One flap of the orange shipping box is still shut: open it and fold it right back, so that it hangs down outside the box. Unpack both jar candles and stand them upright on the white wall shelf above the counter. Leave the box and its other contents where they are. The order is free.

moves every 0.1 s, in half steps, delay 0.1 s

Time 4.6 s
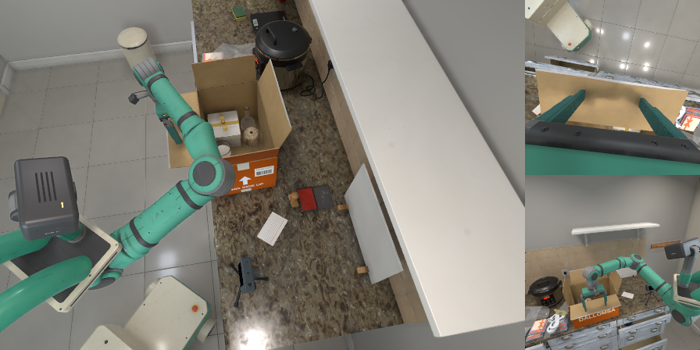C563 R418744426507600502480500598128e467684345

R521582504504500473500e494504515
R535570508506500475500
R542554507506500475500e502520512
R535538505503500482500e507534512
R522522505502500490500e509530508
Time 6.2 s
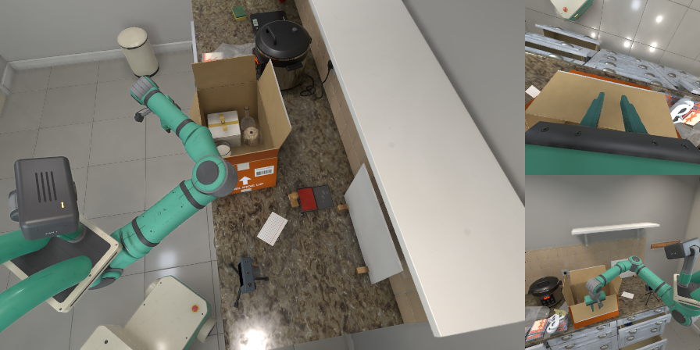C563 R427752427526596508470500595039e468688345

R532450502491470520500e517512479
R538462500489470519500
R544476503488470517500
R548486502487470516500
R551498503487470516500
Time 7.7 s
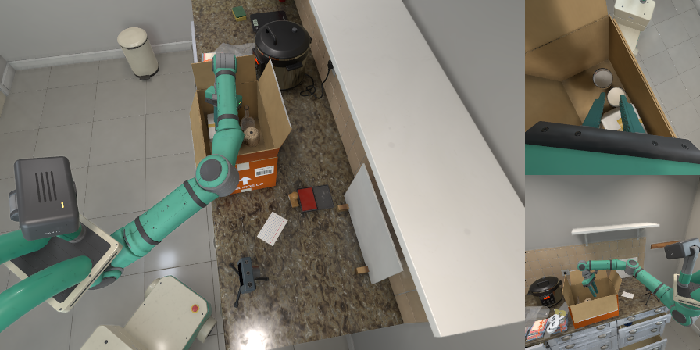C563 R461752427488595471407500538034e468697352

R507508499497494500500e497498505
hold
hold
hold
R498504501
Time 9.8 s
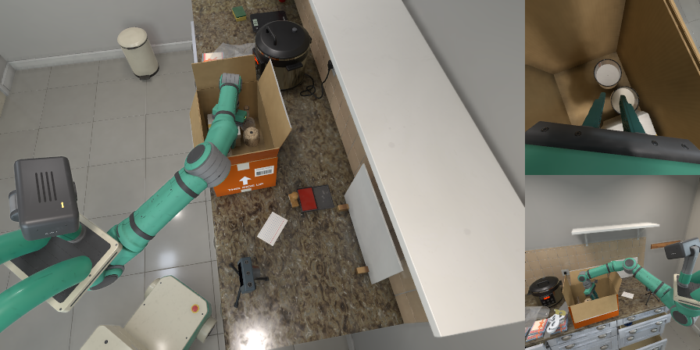C563 R464777427489594468405500531034e462689356

R500568497e488504517
R505556496e490502513
R502530499e495500507
R500508500e498500501
Re500498500
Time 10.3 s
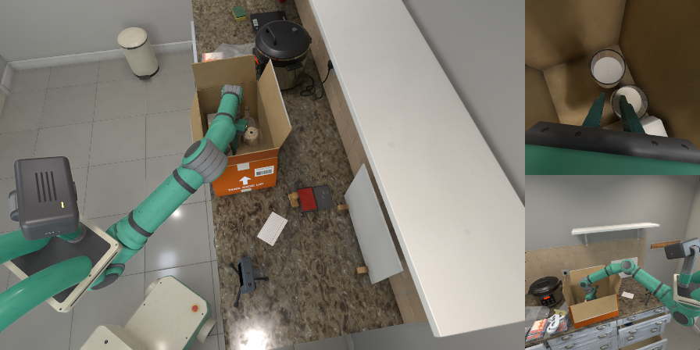C563 R464790427489594467405500531034e459690360

hold
R500500500
R500500500500500500466
hold
hold
hold
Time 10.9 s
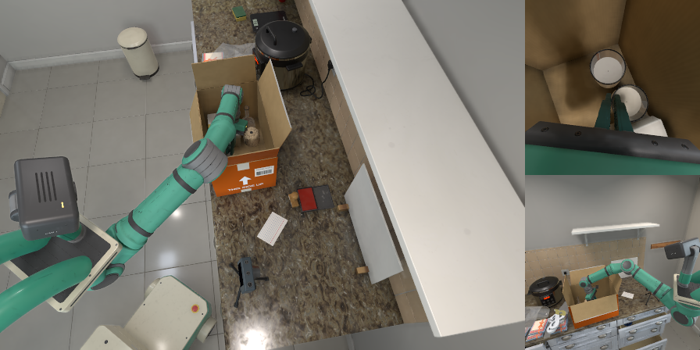C563 R464790427489594467405500531007e459690360

R500490500
R500466500e507496489
R503436500500502500500e514496479
R507408499501506502500e520496471
R511394494501510502500e517490471
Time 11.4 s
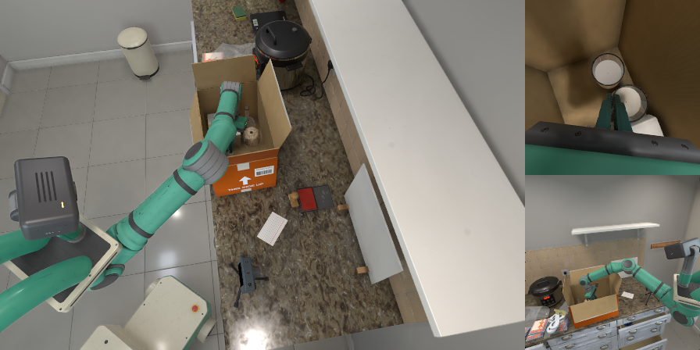C563 R464783427490594467405501532007e461689357

R515392490500512503500e504474476
R514392489498514501500
R513392487500518500500e498470478
R512394480500520500500e504474473
R510394474498520501500e507478471
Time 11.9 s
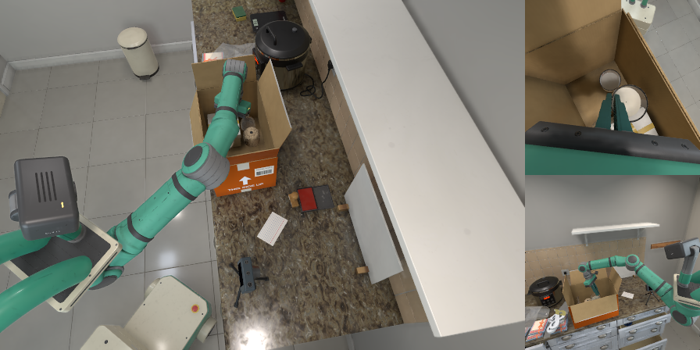C563 R468754424486594469410500543006e462682351

R499396467498520501500e510480464
R489404458500522500500e520484451
R475414446501522502500e530494438
R459430433500518503500e532496425
R447448424500514503500e531498421
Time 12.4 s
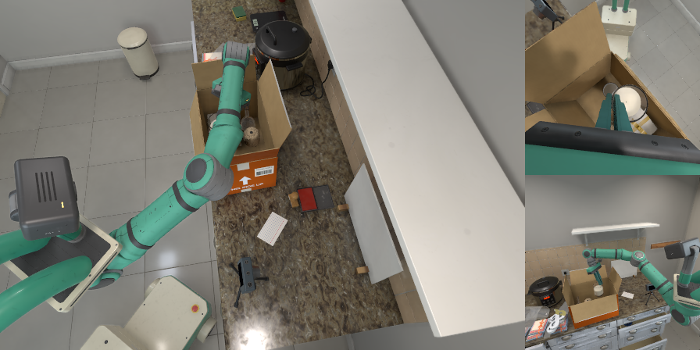C563 R466728414480594473420501560006e467677338

R436464420500508503500e525492419
R432476419e523496423
R429482418500498503500e522506431
R432486416500492503500
R439490411498486504500
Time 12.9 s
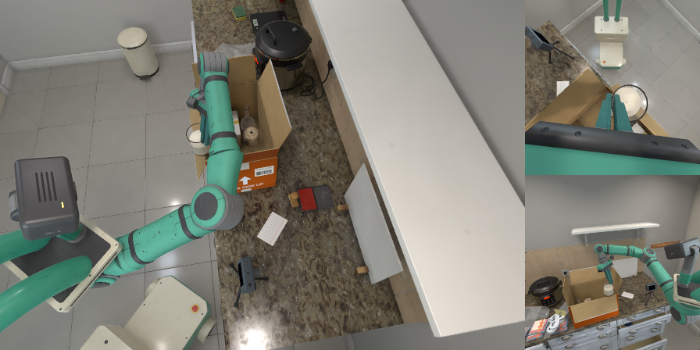C563 R450718392479594475424501565006e474676317

R451498406498480504500
R471508400500474503500e511508424
R501516402500470503500e513518420
R537524412500470503500e509518418
R564532423500472503500e501510418
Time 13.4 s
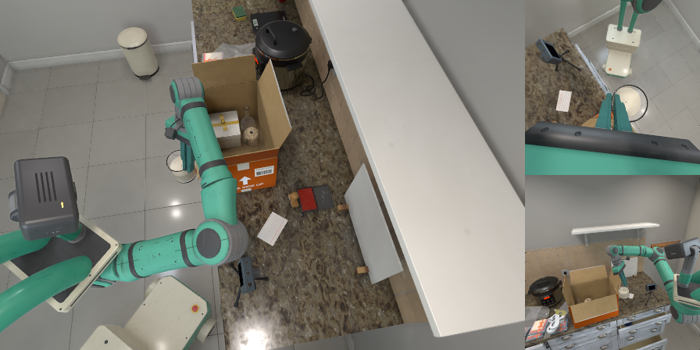C563 R441719365484594471413501549006e477677296

R578536435498476501500e494502423
R587536446498478501500e492502432
R589536452498478501500e494508441
R591538453501478502500e496514447
R592540455501476502500e493510449
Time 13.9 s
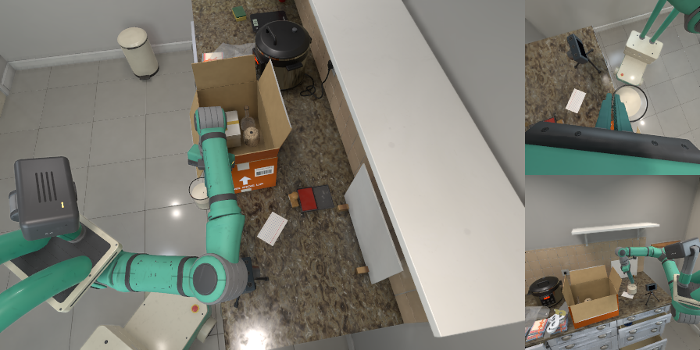C563 R462729348491594467404500528006e476679277

R593542456500476500500e495514455
R591542457500478500500e492504461
R591542457500476500500e494510464
R591544457501476502500e501524466
R591546457501476502500e495512471
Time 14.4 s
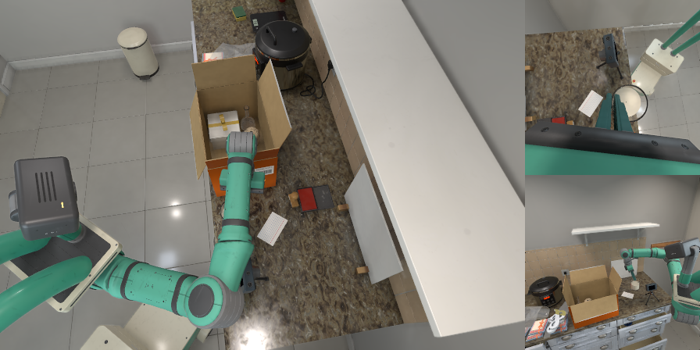C563 R487740336498594466400501507006e475682265

R590546459500476500500e494508474
R590546459500476500500e502522478
R591548457498478501500e507536479
R590546459500478500500e508538481
R591546460500478500500e507538484
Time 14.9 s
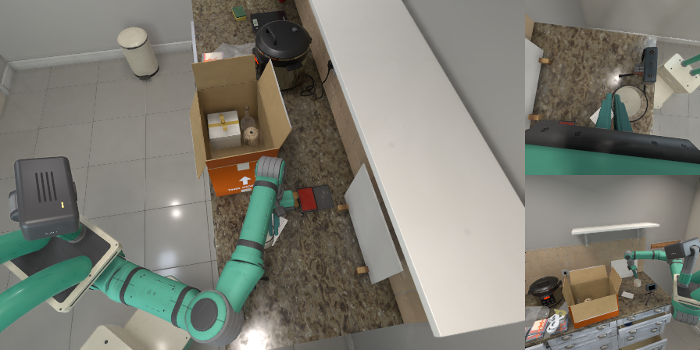C563 R512753324505594466401500486006e475689257

R591546460500478500500e507536487
R591544460500476500500e507534489
R591544457500476500500e507534492
R593544459498476501500e509534498
R591548460498478501500e511534501
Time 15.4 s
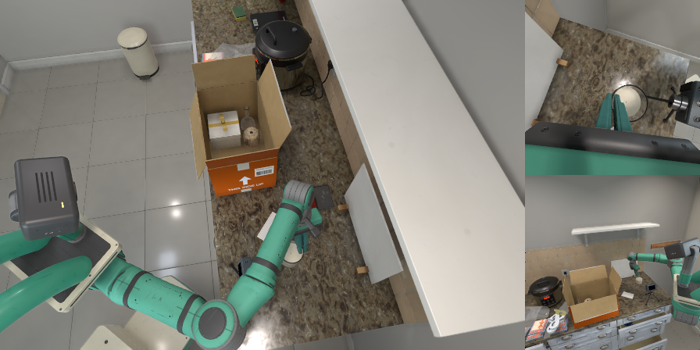C563 R537765312512594468406501465006e477699253

R586554464500478500500e510538502
R572562468500482500500e510540502
R551568480500486500500e511542504
R531564491e508536504
R513550497500496500500
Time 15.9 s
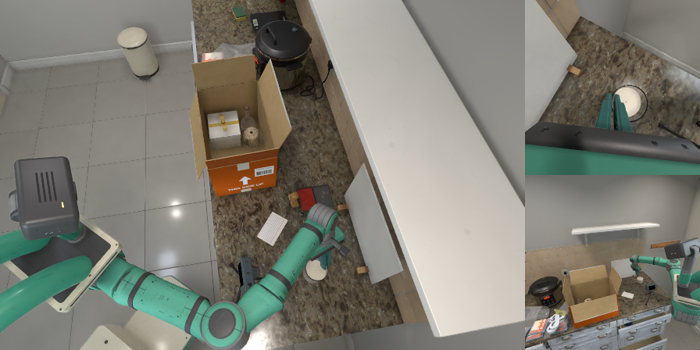C563 R557781303517594471414500450006e479709253

R503534500
R500524503
R500514500
R500504500498500501500
hold
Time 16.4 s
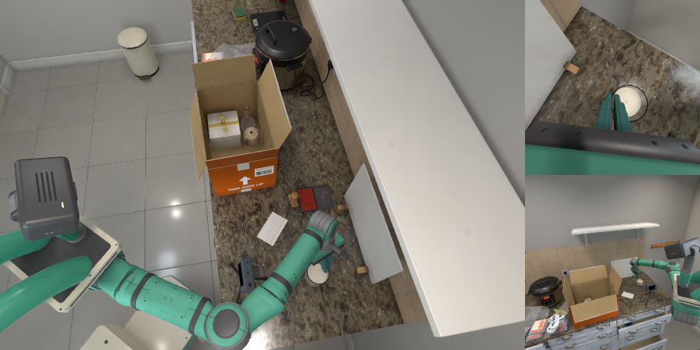C563 R559791302518594471414501448006e480715253

hold
R498498501
hold
R498500501500500500540
R500500500500500500540
R500500500500500500540
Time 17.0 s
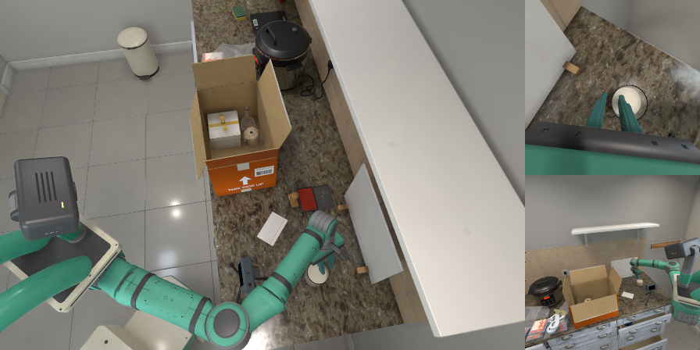C563 R559791303518594471414500448043e480715253

R500500500498500501540
R500500500500500500540
R500500500500500500523
hold
hold
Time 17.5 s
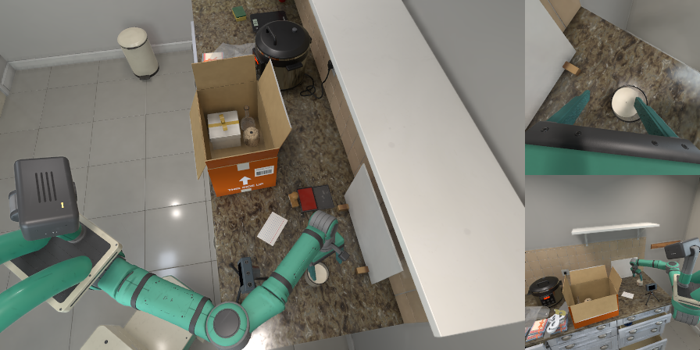C563 R559791302518594471414500448106e480715253

R500498500
R500482500495500497500
R500462497485500491500
R498452491477500488500e500454516
R493452482472500484500
R485468471469500481500
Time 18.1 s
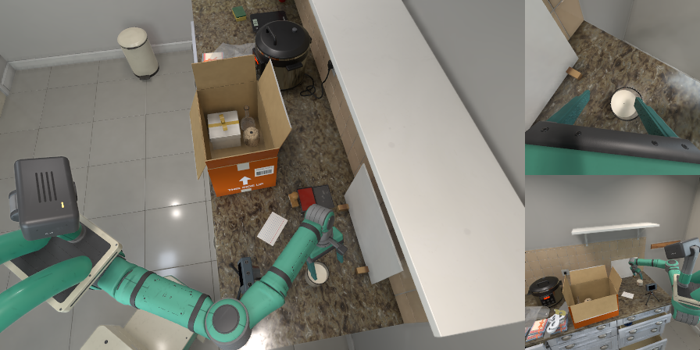C563 R559784301523589462414500448106e480709256

R477492465468500479500
R478512466467500481500
R486524476468500482500
R493540485468500482500
R499552493467502481500
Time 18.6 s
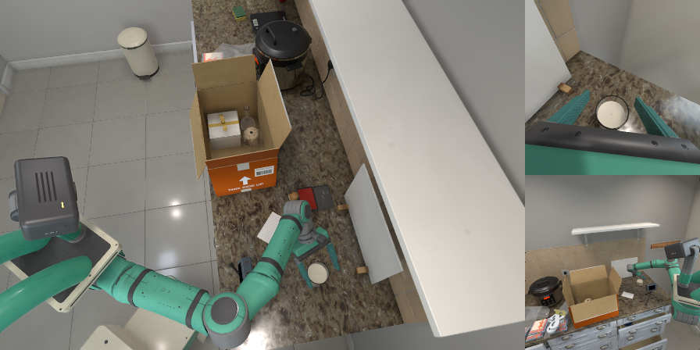C563 R555783293538569438415500448106e480705258

R502558496467502481500e527544563
R502556496468500482500
R502544496473500486500
R502534499481500489500
R500518500489500493500
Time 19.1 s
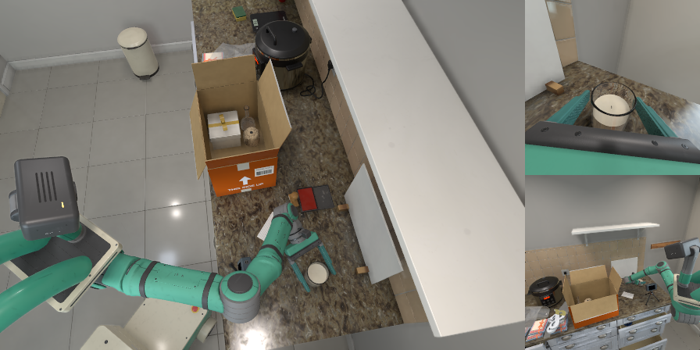C563 R555797292547541422414500448106e486717273

R500506500
hold
hold
R500500500500500500460
R500500500500500500460
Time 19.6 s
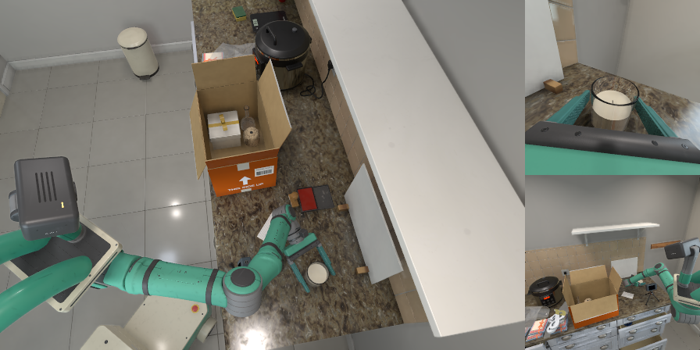C563 R555800291548536420414500448106e487720276

R498500501500500500460
R498498501500500500490
R501496502501500502490
R500478500500500500490
R500452500
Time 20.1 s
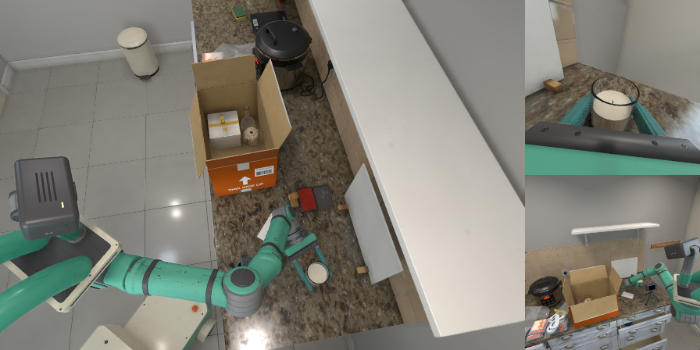C563 R555799292548536420414500448080e487720276

R498422501500498500500
R498400504500496500500e486424483
R493390508500492500500e481416482
R492390512500490500500e477416480
R492390512500490500500e474418480
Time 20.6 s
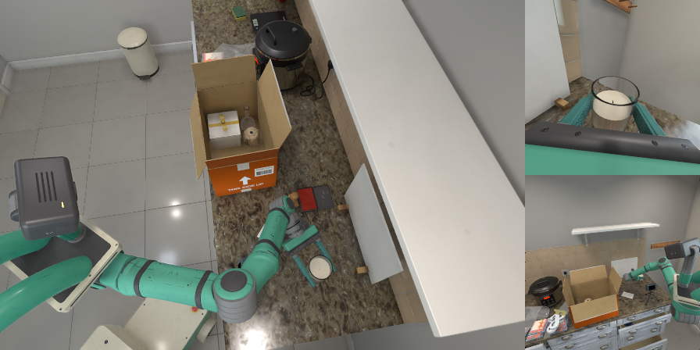C563 R554776293552536423417500444080e484704271

R491390515500488500500e469420481
R490392513500488500500e465420482
R490392513500488500500e462422484
R490392516499486498500e464440475
R490392516499486498500e472474458
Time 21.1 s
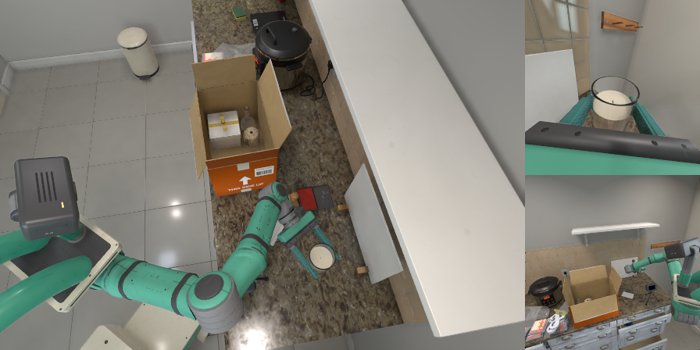C563 R551746297561536429424500435080e475683266

R490392513500486500500e477488455
R490392513500486500500e479492458
R490390516499486498500e481494464
R490392516499486498500e482490471
R488392514499486498500e481486477
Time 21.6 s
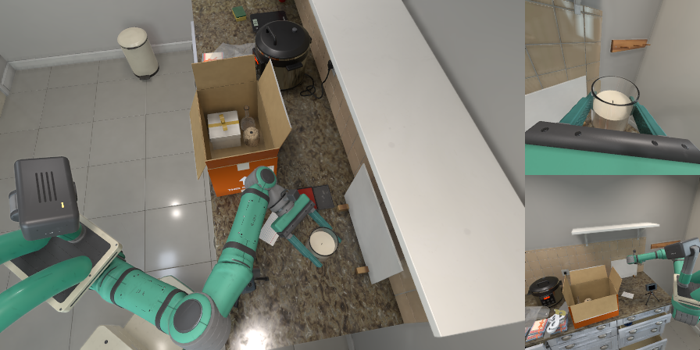C563 R548717301570537439434500425080e468678254

R488392514499486498500e482488481
R490392516499486498500e483486485
R490392516499486498500e487488490
R490392516499486498500e491492495
R488392517499486498500e494494499
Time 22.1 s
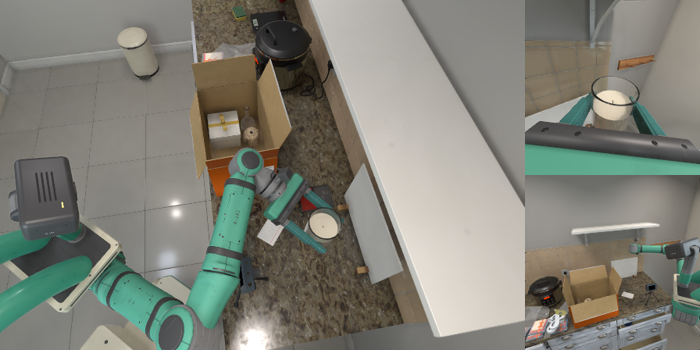C563 R545688305578536449445500416080e464674249

R489392519499486498500e498492504
R491392517502484499500e499492508
R491392517502484499500e502492512
R491390515499484498500e502490519
R494390518497484497500e507490525
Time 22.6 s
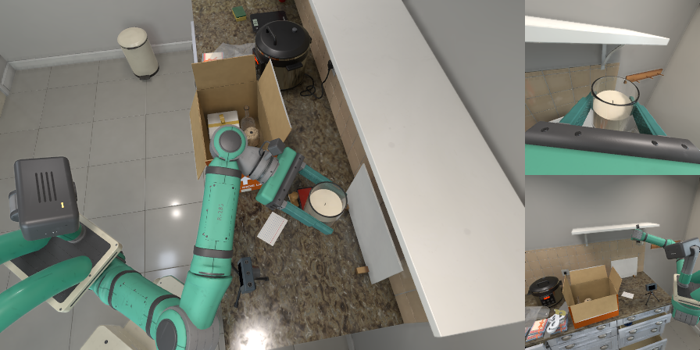C563 R542658310584537461458500409080e463672251

R494392518499484498500e509490531
R500392516499484498500e514494540
R508392517500482497500e515492547
R525396521500480497500e518494555
R540402522500478497500e521496565
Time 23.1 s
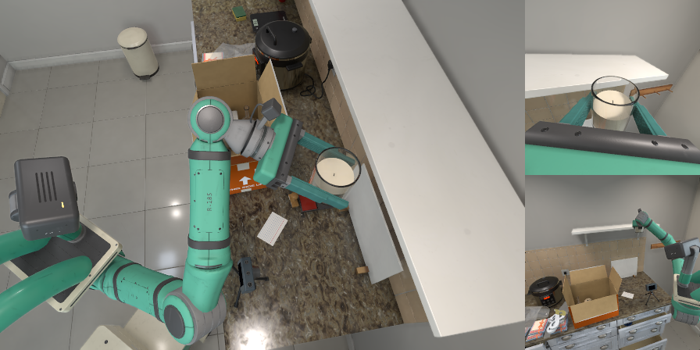C563 R544626315590537478476500403080e467669264

R564420526499478498500e522500569
R582438526497480497500e518500570
R595458532499482496500e515500570
R600474532500484497500e513502574
R602494531500488497500e510504567
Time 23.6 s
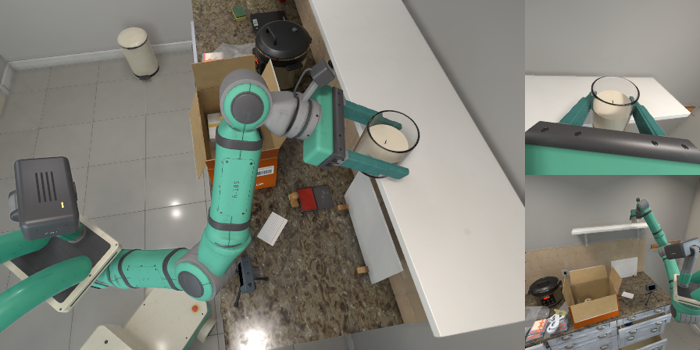C563 R564612321593537494493500400080e471668281

R597510528499492496500e508506558
R576520518499496496500e512516544
R552524514500498497500e511518527
R526514507
R507504502
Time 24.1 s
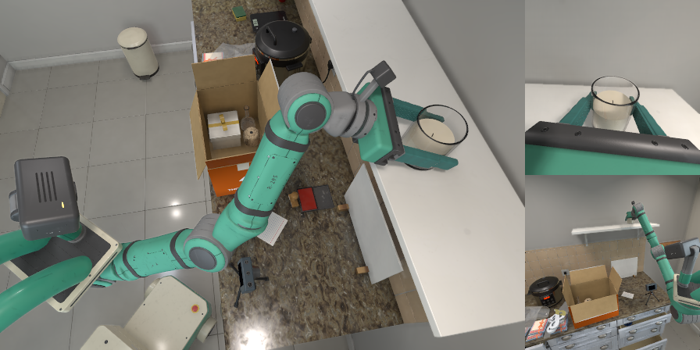C563 R584616327593536499499500400080e473670296

hold
hold
hold
R500502500
R500506500
R500510500
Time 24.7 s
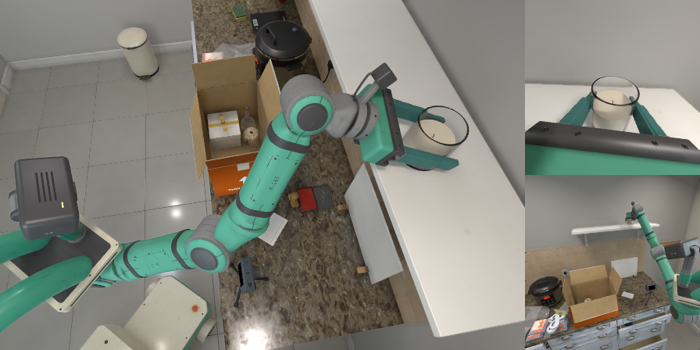C563 R585617327593536499499500400080e474671295

R498508501
R498508501
R498508501
R500510500
R500510500
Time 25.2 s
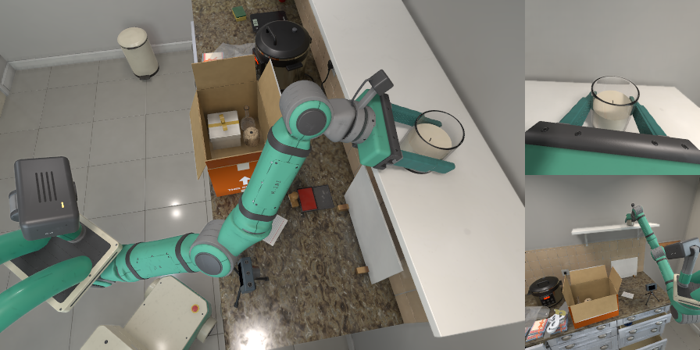C563 R585620327593535499499500400080e475674294

R498510501
R500498500
hold
hold
hold
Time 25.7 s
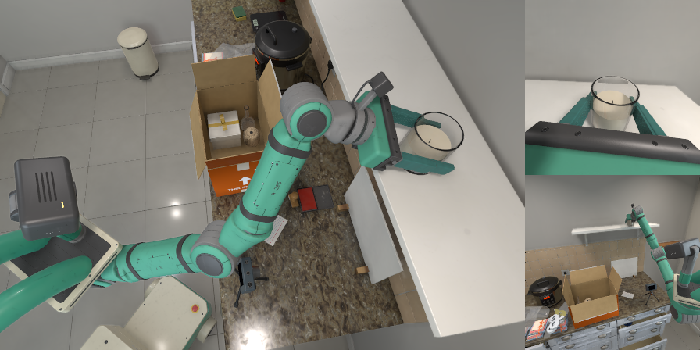C563 R585621327593536499499500400080e476675293

hold
hold
R498500501500500500525
hold
hold
hold
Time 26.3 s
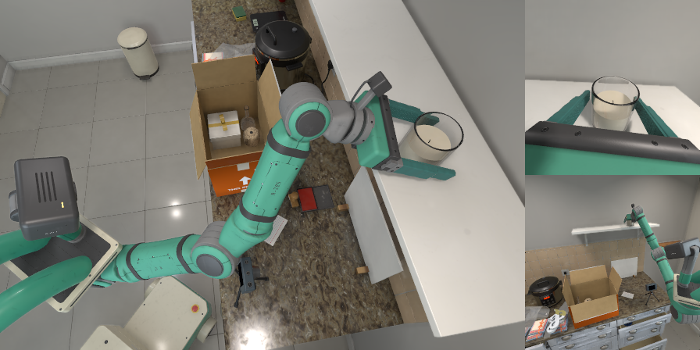C563 R585621327594535499499500400105e476675293

R497500500
R479500499
R457498501
R432496501
R413498503
R410498500
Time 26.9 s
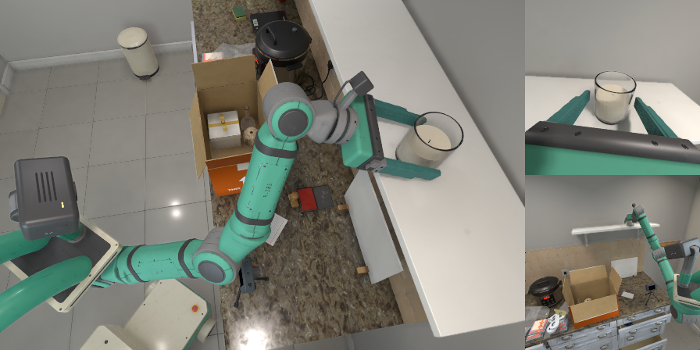C563 R576620327594535499499500400105e477678289

R423498503
R453498502500500503500
hold
hold
hold
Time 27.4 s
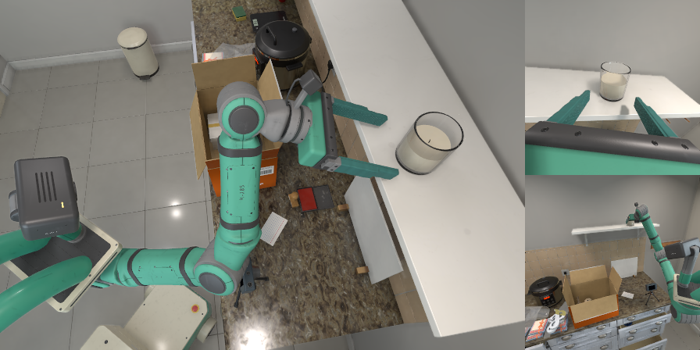C563 R559620327594535499499500400105e478680285

R477504513500498503460
R456512528500496503460
R441526548501496504460
R439544562499494506465e508512509
R448558575499494506500e507514505
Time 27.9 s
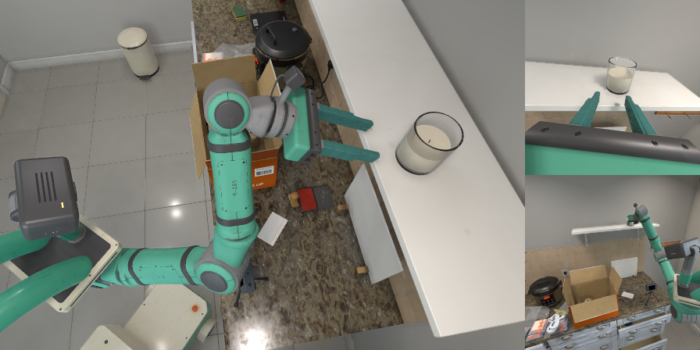C563 R551623333593537501501500400060e478681286

R463570576501496507500e507514505
R473578578499498508500e506512508
R478580574500500510500e502506506
R484584572502502512500e504508515
R483586568500504513500e503504520
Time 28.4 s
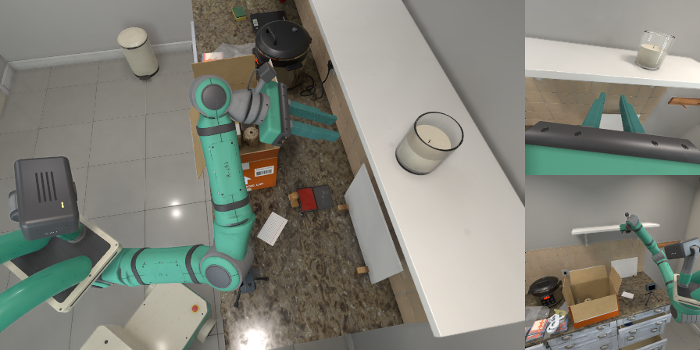C563 R541642353591542503503500400034e480684288

R483590568500508513500e498492520
R480588565500510513500e495482522
R480588565500510516500e493480529
R476588563501512517500e490478536
R473588562504514517500e490478542
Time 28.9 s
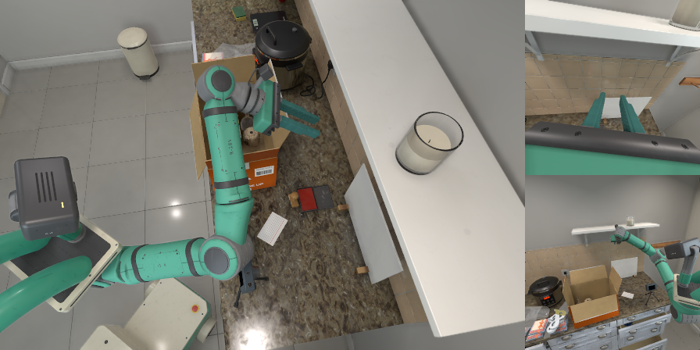C563 R536666371585552495495500400034e479682294

R469588561504514517500e489480547
R464588560502516519500e487482554
R459588558502518519500e486484560
R457588555505520519500e486488560
R454588552507522518500e486494560
